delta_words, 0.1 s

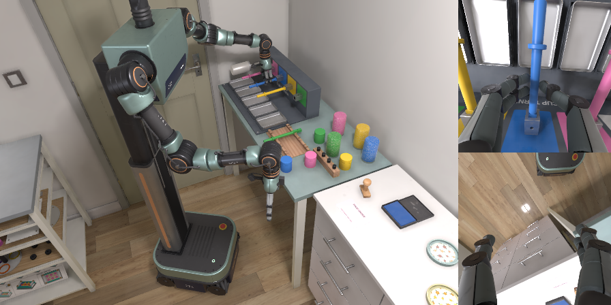R 57 988 819, 0 100 0, 22 0 98, 126, tips 0 -75 146, 12 74 147, -12 74 147. L 110 1011 1727, 1 100 -1, -35 1 94, 13, tips 0 15 145, 12 -15 147, -12 -15 146. Base. Camera 1976, -7 66 74, 99 10 0

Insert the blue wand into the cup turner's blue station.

R right 0t500500500i500500500m500500500 L down 1 away 1 tipaway 0 open 10t500508500i500493500m500493500 B500500500
